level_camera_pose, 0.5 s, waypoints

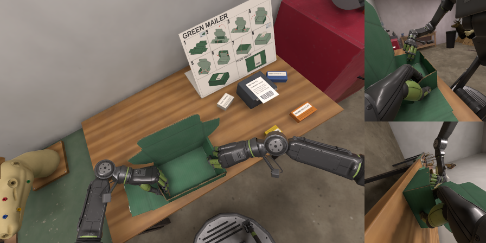R 14 693 195, -54 76 35, -78 -31 -53, 16, tips 16 36 122, 24 69 125, 6 66 125, -10 42 57, -21 40 52. L -192 700 73, 41 81 -42, -90 27 -35, 0, tips 18 -44 124, 19 -56 125, 4 -52 125, -12 -47 121, -28 -51 109. Base. Camera 729, -15 88 46, 99 17 0
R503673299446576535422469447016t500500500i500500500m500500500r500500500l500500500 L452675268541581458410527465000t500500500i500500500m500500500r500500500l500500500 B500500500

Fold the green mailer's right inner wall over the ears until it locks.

R503673299436572527429459442001t501520491i498486496m499486493l499502499 L452677268542579454411526464000t500473486i501516493m500509495r500501499l501500501
